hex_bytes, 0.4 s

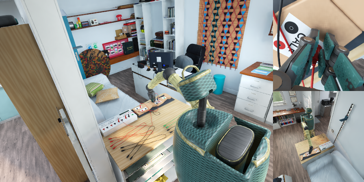R 76 1069 1654, 16 96 22, -82 0 58, 11. Base. Camera 1954, -6 48 88, 99 13 0

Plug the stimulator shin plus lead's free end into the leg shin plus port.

7FB7FE7FC80680A7FEC47800800800
